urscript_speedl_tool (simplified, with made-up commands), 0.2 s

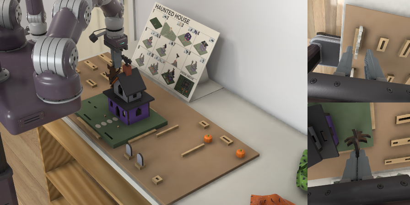R -159 938 1743, 0 100 0, -60 0 80, 6. L -477 1012 1875, 0 100 0, 80 0 59, 28. Base. Camera 1107, -1 54 84, 100 2 0

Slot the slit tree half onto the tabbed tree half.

right: speedl(in_tool([-0.002, 0.003, 0.009, 0.00, 0.00, 0.00]), a=5)
right: rq_move(255)
left: speedl(in_tool([0.000, 0.000, 0.000, 0.00, 0.00, 0.00]), a=5)
left: rq_move(179)
set_base([0.000, 0.000, 0.00])
